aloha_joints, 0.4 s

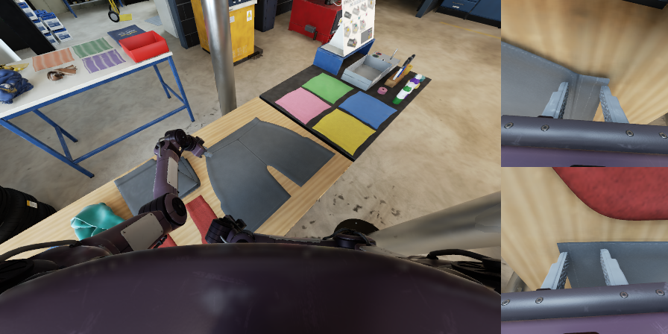R joints 18 11 -87 97 20 -102 113, 265 34 817, 22 -26 -94, 75 66 -1, 44. L joints 33 -2 28 49 -31 -66 -44, 653 224 820, 33 -38 -87, 75 66 0, 44. Torso joints 825. Base. Head 0 58. Camera 124 1 1521, 53 0 -85, 0 -100 0
[0.572, -0.032, 0.495, 0.852, -0.545, -1.145, -0.765, 0.40, 0.311, 0.196, -1.524, 1.702, 0.355, -1.785, 1.971, 0.40, 0.825, 0.000, 0.000, 0.000, 0.001, 1.011]

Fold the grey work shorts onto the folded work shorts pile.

[0.575, -0.028, 0.493, 0.837, -0.541, -1.136, -0.769, 0.35, 0.309, 0.196, -1.523, 1.694, 0.356, -1.777, 1.970, 0.35, 0.825, 0.000, 0.000, 0.000, 0.001, 1.011]
